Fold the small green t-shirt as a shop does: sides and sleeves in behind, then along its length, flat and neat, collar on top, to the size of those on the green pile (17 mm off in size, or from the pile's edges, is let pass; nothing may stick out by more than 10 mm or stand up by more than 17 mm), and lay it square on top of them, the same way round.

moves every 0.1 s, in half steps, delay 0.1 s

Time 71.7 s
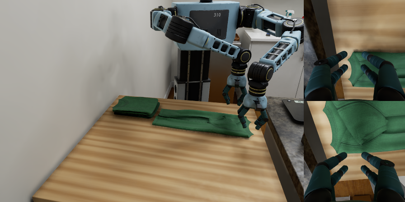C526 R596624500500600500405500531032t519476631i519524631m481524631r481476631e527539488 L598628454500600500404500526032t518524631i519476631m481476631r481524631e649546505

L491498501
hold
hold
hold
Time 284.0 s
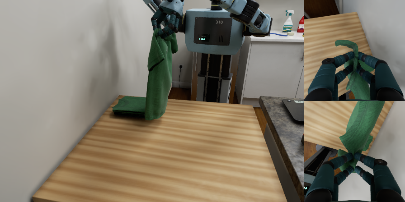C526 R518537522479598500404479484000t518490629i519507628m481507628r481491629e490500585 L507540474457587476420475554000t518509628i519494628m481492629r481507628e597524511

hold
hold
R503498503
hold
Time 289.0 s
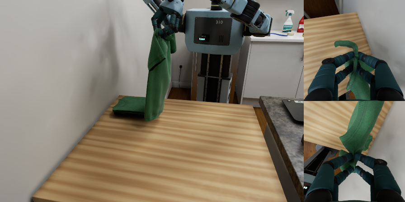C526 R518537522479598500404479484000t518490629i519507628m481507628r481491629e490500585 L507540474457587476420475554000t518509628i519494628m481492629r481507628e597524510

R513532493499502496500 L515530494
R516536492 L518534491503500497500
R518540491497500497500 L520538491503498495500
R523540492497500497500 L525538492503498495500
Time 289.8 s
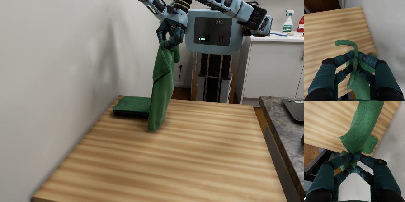C526 R525550519483599498403483485000t518490629i519507628m481507628r481491629e489503581 L514553471461589478418478553000t518509628i519494628m481492629r481507628e604531503

R546544495497502495500 L546544493505500495500
R548546494499500494500e511506479 L548544494504500493500
R550546494496500493500 L550546494504500493500
R549548492498500492500 L549546492504500493500
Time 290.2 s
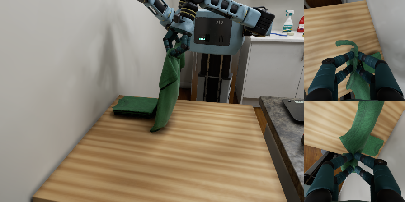C526 R532557517486599497402486486000t518490629i519507628m481507628r481491629e490504577 L521560470464591479418480553000t518509628i519494628m481492629r481507628e611536498

R551550491496500493500 L551548491504498493500
R553552491498500492500 L551550491504498493500
R555552490496502493500 L553550491504498493500
R555552490496502493500 L555550490504500493500
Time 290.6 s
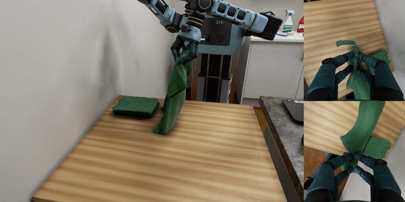C526 R540566516490599496402489486000t518490629i519507628m481507628r481491629e493506573 L529568468468593481416481551000t518509628i519494628m481492629r481507628e618540495

R557552490496502493500 L557550490504500493500
R557552490498500492500 L557550490504500493500
R559552489498500492500e528514464 L557552490504500493500
R559554489496500493500e530514464 L557552490506500490500
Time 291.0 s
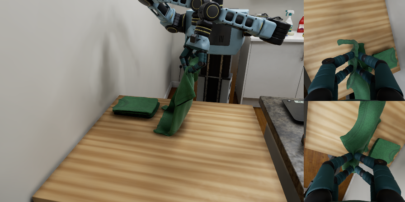C526 R549574513493600495401493487000t518490629i519507628m481507628r481491629e496508567 L538576466471594483416483551000t518509628i519494628m481492629r481507628e626544492

R559556489496502493500e530516464 L557554490
R559556489496502491500e530520464 L557554490506500490500
R557556490 L557554490504500493500
R557556490496500491500 L557554490504500491500
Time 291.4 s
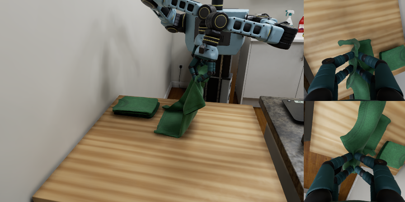C526 R559583511497600493401497488000t518490629i519507628m481507628r481491629e502511561 L547585464476596486415486551000t518509628i519494628m481492629r481507628e633549491

R557558490496500491500 L557554488504498493500
R557558490496500491500 L557556490504498491500
R557558490496502493500 L555556490506498492500
R557556490496502493500 L555556490504500493500
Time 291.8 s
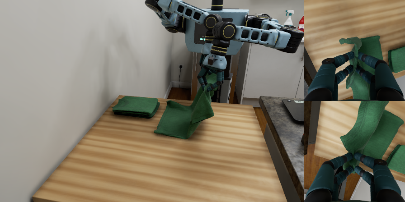C526 R567592509501600492401500488000t518490629i519507628m481507628r481491629e506514557 L555593462479597488414488550000t518509628i519494628m481492629r481507628e638551491

R557558490496502491500 L555554490504500493500
R555558490498500490500 L555556490504500491500
R553558491498500490500 L553554491504500491500
R553556491496500493500 L553556491504500491500
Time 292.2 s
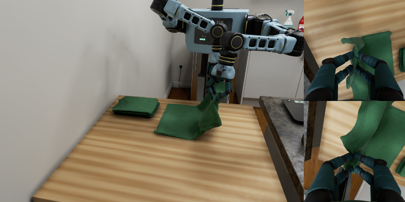C526 R577602507506599491401505488000t518490629i519506628m481507628r481491629e513520550 L565603460484598491414491549000t518509628i519494628m481492629r481507628e646556492

R553556491496502493500 L551554491504498493500
R553554491496502493500 L551554491504498493500
R551554491496502493500 L551552491504498493500
R549552492496500491500 L549550492504500493500
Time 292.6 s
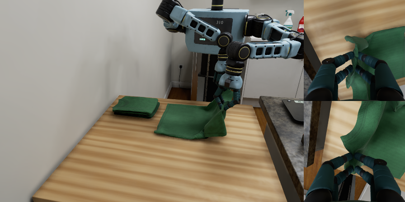C526 R586612505509599489401508489000t518490629i519506628m481507628r481491629e520526546 L574612458488599493413493549000t518509628i519494628m481492629r481507628e650559493

R548552492496500493500 L547550490504500493500
R548552492496500493500 L545548491502500493500
R546550493496500493500 L546548493502500493500
R544548493496500493500e528554487 L544546493502500493500
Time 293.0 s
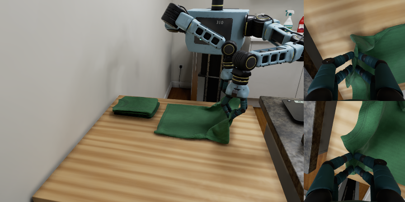C526 R593619503513598488401511489000t518490629i519506628m481507628r481491629e525531544 L580620457491599495413495549000t518509628i519494628m481492629r481507628e653560494

R542548494496502493500e522564488 L542546494502500493500
R540546494496502493500e518574489 L538546495502498493500
R538546495e517574494 L535544493502500493500
R534544496497500495500e516570496 L534542496502500493500e500508502
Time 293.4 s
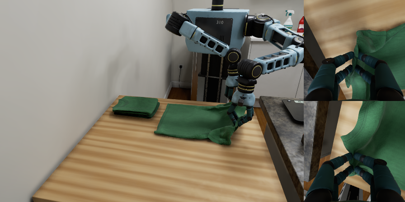C526 R600627502516598487402515489000t518490629i519506628m481507628r481491629e529540542 L587627455495600496412497548000t518509628i519494628m481492629r481507628e656562495

R532542496497500495500e516568500 L532540496503500495500e503516505
R530540497497500495500e517568502 L530540497503500495500
R528538497497502495500e517564504 L528538495503498495500
R526536498e515562509 L526536496
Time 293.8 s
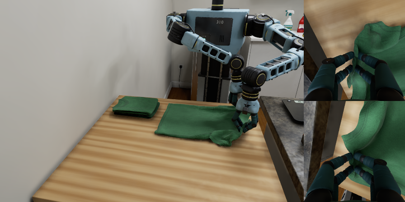C526 R606635500519597485402517489000t518490629i519506628m481507628r481491629e533554542 L593635454498600499412499548000t518509628i519494628m481492629r481507628e657565496

R524534498499502494500e516554508 L522532497501500496500
R520530497e518544508 L520528499501500496500
R512520499e514528505 L513518501
R506510500498500499500e505518505
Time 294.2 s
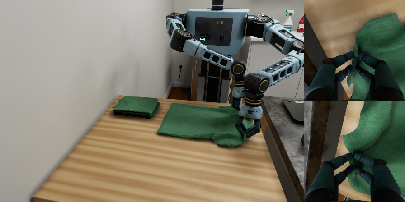C526 R610640499521597485402519490000t518490629i519506628m481507628r481491629e535561543 L596640453500600500412500548000t518509628i519494628m481492629r481507628e657567497

Re504506501 L502502501
hold
hold
hold
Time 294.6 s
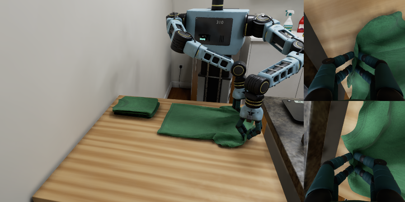C526 R610641499521597484402519490000t518490629i519506628m481507628r481491629e535562543 L597641453500600500412500548000t518509628i519494628m481492629r481507628e657567497

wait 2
R497500503 L495498503
hold
L495498503
R497498503
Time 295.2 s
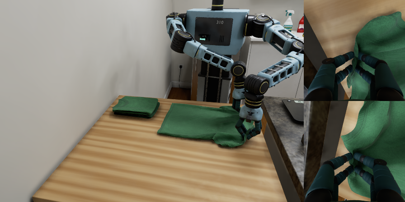C526 R610641499521597484402519490000t518490629i519506628m481507628r481491629e535562543 L596641453500600500412500548000t518509628i519494628m481492629r481507628e657567496

hold
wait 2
R499504502t501515493i500481489m500480488r500523487 L499502502t500487494i500519489m500521488r500480489
R499506502t501508496i500489495m500488494r500514493 L499504502t500493498i500511495m500513494r500489495
R499506502t501498500i500503501m500502500r500500499 Lt500503501i500497500m500499500r500503500
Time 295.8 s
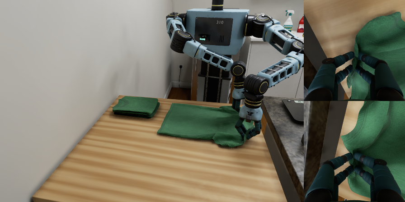C526 R610641499521597484402519490000t518490629i519506628m481507628r481491629e535562543 L596641453500600500412500548000t518509628i519493628m481492629r481507628e657567496

Rt501492502i500511503m500511503r500491502 Lt500509503i500489503m500491503r500511503
Rt500491502i500513503m500512503r500490502 Lt500510503i500488503m500489503r500512503
Ri500512503m500511503r500490502 Lm500490502r500511503
Rt500497500i500505501m500505501r500495501 Lt500503500i500495501m500495500r500505501
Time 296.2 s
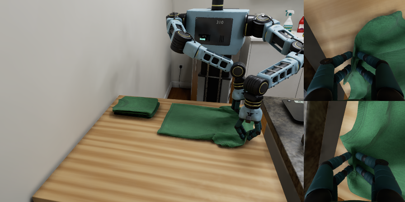C526 R610642499521597484402519490013t519484631i519513630m481514630r481486631e535562543 L596641453500600500412500548013t518516631i519486630m481486631r481514630e656567496

Rt500497500i500504500m500505500r500496500 Lt500503500i500496500m500496500r500504500
Rt500498500m500505500r500498500 Lm500498500
Rm500506500 L499500502
hold
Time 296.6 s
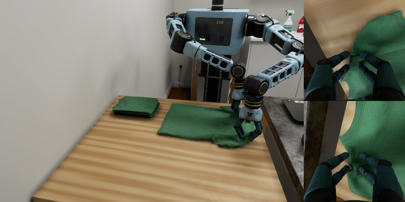C526 R610642499521597484402519490025t519480631i519520631m481519631r481480631e535562543 L596641453500600500412500548024t518520631i519480631m481480631r481520631e656567496

Rt500497500i500503500m500507501r500497500 Lt500503500i500497500m500497500r500503500
Rm500507501 Lr500502500
Rt500498500
Rm500506501
Rt500498500i500503500m500508501r500497500 Lt500503500i500497500m500497500r500503500
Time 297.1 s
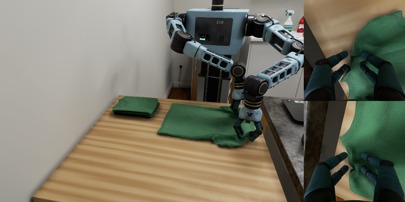C526 R610641499521597484402519490031t519477631i519523631m481524631r481477631e535562543 L596641453500600500412500548031t518524631i519477631m481477631r481523631e656567496

Rm500508501
Rt500498500m500508501 Lt500502500
hold
R499502502t500497500i500503500m500509501r500497500 Lt500502500i500497500m500497500r500503500
Rm500509501
Rm500509501 Lt500502500
Rm500509501
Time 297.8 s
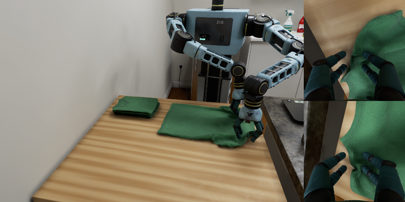C526 R610641499521597484402519490040t519472631i519528631m481528631r481472631e535562543 L596641453500600500412500548039t518527631i519472631m481472631r481528631e656567496

Rt500497500i500503500m500511501r500497500 Lt500503500i500497500m500497500r500503500
Rm500511501
Rm500511501
hold
Rt500497500i500503500m500512501r500497500 Lt500503500i500497500m500497500r500503500
Ri500503500m500513501 Li500497500r500503500
hold
hold
Rt500499500i500502500m500512501r500498500 Lt500502500i500498500m500498500r500502500
Rt500499500
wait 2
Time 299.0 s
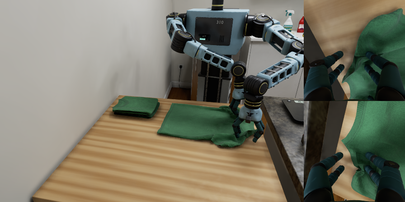C526 R610641500520597485402519490051t519466631i519534631m481535631r481466631e535562543 L596641453500600500412500548051t518534631i519466631m481466631r481534631e656567496

R498502500 L500496502
R498492500500494500500 L500486502500504500500
R498478500500490502500 L500472502500508500500
R498468500500486502500 L499462502500512500500
R499460502501484504500m500499500 L499456502500514500500
R499458504501484504500m500492499 L499456504500514500500
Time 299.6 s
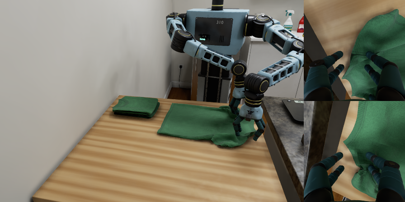C526 R609638499520597486403518485051t519466631i519534631m481544632r481466631e535560543 L596638453500600500414500552051t518534631i519466631m481466631r481534631e658566496

R499456502501482506500m500491499 L499456504500514500500
R492456502501482506500m500493499 L499458502500512500500
R483456496501482506500m500496500 L496456499500512500500
R465456492501484506500 L491456496502514500500
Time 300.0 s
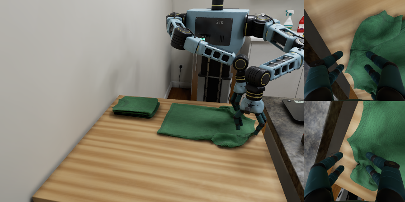C526 R609631499518598489404515476051t519466631i519534631m481536631r481466631e534556542 L596631453500600499418500558051t518534631i519466631m481466631r481534631e659563496

R447456486501484506500t500501500i500499500m500499500r500501500 L488454493502514500500t500499500i500501500m500501500r500499500
R429454481501484506500m500498500 L484454492500514500500
R416456478501484506500m500499500 L483456490500514500500
R403456475501484506500t500504499i500494499m500493499r500507499 L480456486500514500500t500496499i500507499m500507499r500493499
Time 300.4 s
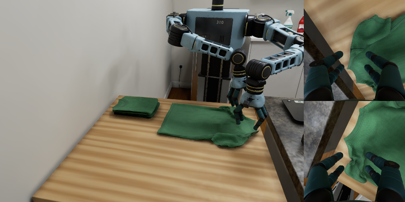C526 R601624497516598491406512467050t519467631i519533631m481534631r481467631e528552542 L594624452500600500423500564050t518533631i519467631m481467631r481533631e657561495

R397458474501484506500t500502500i500498500m500497500r500502500 L478458485500512500500t500499500i500501500m500501500r500499500
R390460472501484506500t500504499i500494499m500494499r500506499 L476460485500512500500t500495499i500506499m500507499r500494499
R388464474501484506500t500501500i500499500m500499500r500501500 L476462485500512500500t500499500i500501500m500501500r500499500
R389468476502484508500i500500501m500500501r500499500 L478468487500514500500i500500501m500499500r500501500
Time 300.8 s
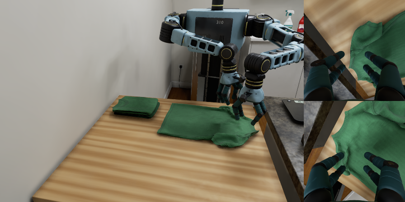C526 R584618492514599493409510459043t519470631i519529630m481529631r481471631e516549544 L591617449500600500428500569043t518530631i519471631m481471631r481529631e653559493

R392472480502484508500i500500501m500499500r500501500 L479470489498514500500t500499500i500501500m500501500r500499500
R397476484502484508500i500500501m500500501r500499500 L479476491498514500500t500500501i500499500m500499500r500501500
R400480486501484506500i500499500m500499500r500501500 L481478490500514500500i500501500m500501500r500499500
R400482488501484506500t500504500i500494499m500494499r500506499 L479480491500514500500t500496499i500506499m500506499r500494499
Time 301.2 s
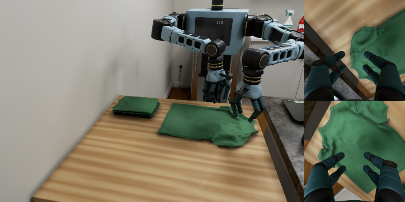C526 R567613488511599495413507451043t519470631i519529631m481529631r481471631e508547546 L588613446500600500433500575042t518529631i519471631m481471631r481529631e649557492

R400482488501484506500t500500501i500499500m500499500r500501500 L479482491500512500500t500499499i500501500m500501500r500499500
R398484488502484508500t500504500i500493499m500493499r500507499 L480484493500512498500t500495499i500506499m500506499r500494499
R396484489502482508500t500500501i500500501m500500501r500499500 L480484493498512499500t500500501i500501500m500500501r500500501
R396486489502484508500t500501499i500501500 L480484493498514500500t500496499i500506499m500505499r500495499
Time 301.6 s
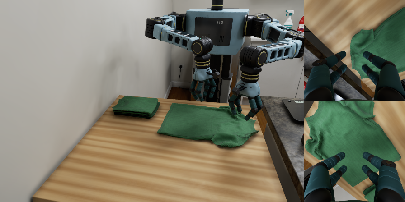C526 R551611486508600497418505444037t519473631i519525631m481525631r481475630e501545549 L584610444500600501439500579036t518526630i519475630m481475630r481526630e644556492

R394486489501484506500t500501500i500499500m500499500r500500501 L480484493498514500500t500500501i500500501m500500501r500501501
R393486492501484506500i500501500m500501500r500500501 L480486493500514500500i500499500m500499500
R391488492501484506500t500501500i500499500m500498500 L478488495500514500500t500501501i500499501m500499501r500501501
R389490493501484506500t500504499i500493499m500494499r500505499 L478490495500514500500t500499500i500499500m500499500
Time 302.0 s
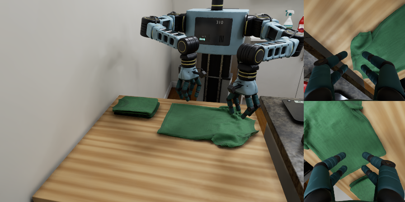C526 R534609484505600498423503436036t519474631i519525631m481525631r481474631e495545553 L581608443500600500445500584034t518526631i519476631m481476631r481525631e640554491

R389492493502484508500t500501500i500499500m500499500r500501500 L478490495500514500500m500501500r500499500
R387494493502484508500t500504500i500494499m500494499r500507499 L480492493500512500500t500495499i500505499m500506499r500494499
R392496496502484508500t500500501i500502500m500502500r500499500 L480494495500512500500t500499500i500501500m500501500r500499500
R421498499 L485496498
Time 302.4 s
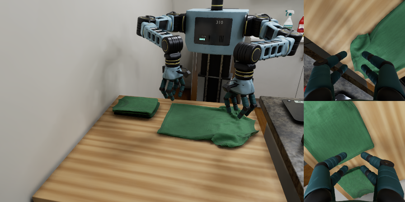C526 R518608482502600499428501430031t519476631i519522631m481522631r481477631e492544555 L578607442500600501451500587032t518524631i519476631m481476631r481524631e637554491

R455498501t500499500 L492498500498506500500
hold
hold
Lm500499500
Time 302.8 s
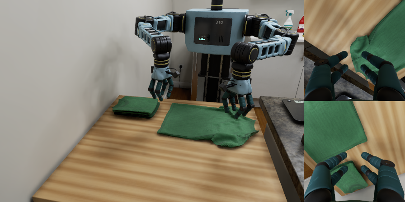C526 R508607482501600500432501427032t519476631i519524631m481524631r481476631e490545556 L576607441500600500454500589031t518524631i519477631m481477631r481524631e634553492

hold
Li500499500
hold
B507496501
B518490503
